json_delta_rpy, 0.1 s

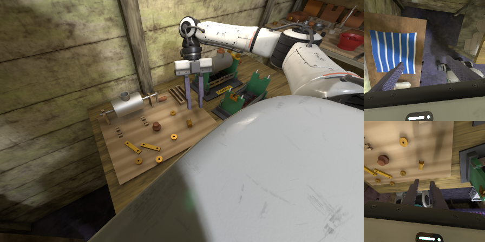R 380 -393 121, -39 28 -88, -58 -82 0, 34. L 466 398 295, 0 0 -100, 0 -100 0, 128. Base. Head -46 50. Camera 123 -55 529, 45 -46 -77, -72 -70 0

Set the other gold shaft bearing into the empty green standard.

{"right": {"position": {"x": 3.5, "y": 4.4, "z": -14.3}, "rotation": {"roll": 2.0, "pitch": 3.2, "yaw": 0.3}}}
